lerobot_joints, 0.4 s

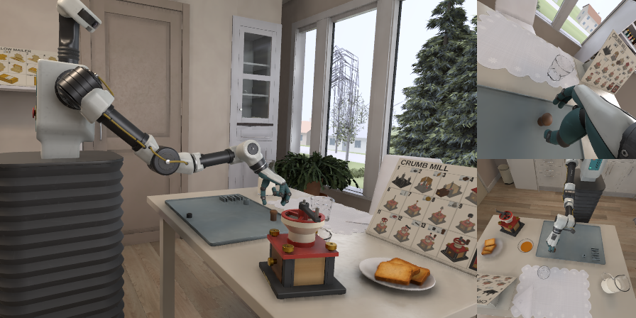R joints 46 2 55 -16 -65 29, 672 -298 829, 0 0 -100, 89 -46 0, 54, tips 15 12 124, 24 82 125, 6 82 125, -10 40 66, -22 39 60. Torso joints 327. Base. Camera -92 -1284 1143, 52 85 -12, 86 -52 3
{"j1.pos": 45.6, "j2.pos": 2.2, "j3.pos": 55.4, "j4.pos": -15.6, "j5.pos": -64.8, "j6.pos": 28.8, "grip.pos": 57, "thumb_x.pos": 15.2, "thumb_y.pos": 12.3, "thumb_z.pos": 124.5, "index_x.pos": 23.7, "index_y.pos": 81.7, "index_z.pos": 125.5, "middle_x.pos": 6.4, "middle_y.pos": 81.5, "middle_z.pos": 125.0, "ring_x.pos": -9.9, "ring_y.pos": 40.1, "ring_z.pos": 65.8, "little_x.pos": -21.6, "little_y.pos": 39.3, "little_z.pos": 59.6, "t1.pos": 327.1, "forward.pos": 0.0, "left.pos": 0.0, "turn_left.pos": 0.0}

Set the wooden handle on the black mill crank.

{"j1.pos": 45.9, "j2.pos": 2.3, "j3.pos": 54.7, "j4.pos": -15.6, "j5.pos": -64.3, "j6.pos": 28.8, "grip.pos": 57, "thumb_x.pos": 15.3, "thumb_y.pos": 12.0, "thumb_z.pos": 124.5, "index_x.pos": 23.7, "index_y.pos": 81.9, "index_z.pos": 125.5, "middle_x.pos": 6.4, "middle_y.pos": 81.6, "middle_z.pos": 125.2, "ring_x.pos": -9.9, "ring_y.pos": 40.1, "ring_z.pos": 65.9, "little_x.pos": -21.4, "little_y.pos": 39.3, "little_z.pos": 59.7, "t1.pos": 327.1, "forward.pos": 0.1, "left.pos": 0.1, "turn_left.pos": 0.0}
